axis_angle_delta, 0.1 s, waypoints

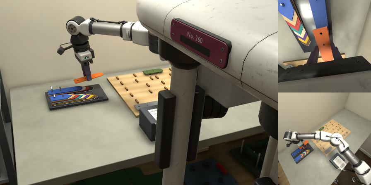R 865 161 78, 0 -12 -99, 100 3 -1, 39. Base. Camera -343 438 620, 82 -35 -45, -39 -92 1

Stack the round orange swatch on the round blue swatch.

position: -0.2 7.4 0.0; rotation: 0.87 -0.08 -0.48 2.1; gripper: 3.0
base: 0.0 0.0 0.0
